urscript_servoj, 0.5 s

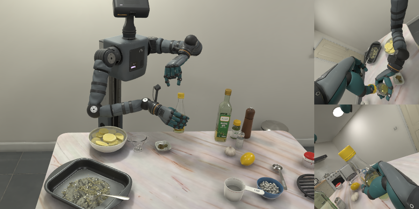R joints 13 33 -40 116 -39 -48 139, 528 -103 177, 77 58 -27, 64 -73 24, 13, tips 15 31 122, 20 61 123, 4 57 122, -12 67 121, -28 77 109. L joints 94 17 -68 85 104 -67 -41, 440 -105 333, 27 -20 -94, 26 96 -13, 30, tips 15 -16 124, 15 -77 125, 6 -44 75, -10 -40 66, -21 -39 60. Torso joints 841. Camera 1194 -1230 889, -54 72 -45, 78 62 6
servoj([0.2232, 0.5759, -0.6914, 2.0199, -0.6878, -0.8411, 2.4313]) # right
rq_move(221) # right
set_thumb([0.015, 0.031, 0.122]) # right
set_index([0.020, 0.061, 0.123]) # right
set_middle([0.004, 0.057, 0.122]) # right
set_ring([-0.012, 0.067, 0.121]) # right
set_little([-0.028, 0.077, 0.109]) # right
servoj([1.6395, 0.2915, -1.1844, 1.4866, 1.8233, -1.1722, -0.7134]) # left
rq_move(176) # left
set_thumb([0.015, -0.016, 0.124]) # left
set_index([0.015, -0.077, 0.125]) # left
set_middle([0.006, -0.044, 0.075]) # left
set_ring([-0.010, -0.040, 0.066]) # left
set_little([-0.021, -0.039, 0.060]) # left
set_torso([0.841])

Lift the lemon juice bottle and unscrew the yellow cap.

servoj([0.1074, 0.6580, -0.6464, 2.0414, -0.8650, -0.7415, 2.5485]) # right
rq_move(255) # right
set_thumb([0.018, 0.056, 0.113]) # right
set_index([0.020, 0.047, 0.119]) # right
set_middle([0.004, 0.055, 0.122]) # right
set_ring([-0.012, 0.067, 0.120]) # right
set_little([-0.027, 0.075, 0.109]) # right
servoj([1.6107, 0.2852, -1.2006, 1.4807, 1.8049, -1.1479, -0.7317]) # left
rq_move(175) # left
set_thumb([0.015, -0.017, 0.125]) # left
set_middle([0.006, -0.043, 0.074]) # left
set_ring([-0.010, -0.040, 0.065]) # left
set_little([-0.021, -0.039, 0.059]) # left
